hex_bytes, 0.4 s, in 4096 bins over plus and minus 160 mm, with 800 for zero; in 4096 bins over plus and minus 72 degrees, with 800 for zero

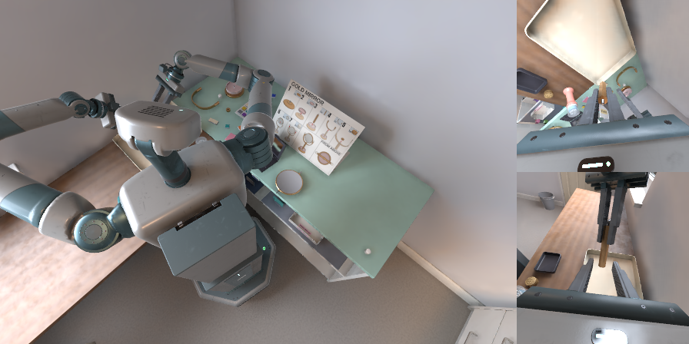R -466 852 741, -59 61 -53, -69 -5 72, 45. L -517 835 690, 41 79 45, -31 -35 89, 18. Base. Camera 1110, 0 89 45, 100 0 0

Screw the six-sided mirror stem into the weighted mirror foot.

803802805800800800A578047FF7FD800800800F137FF8087B4
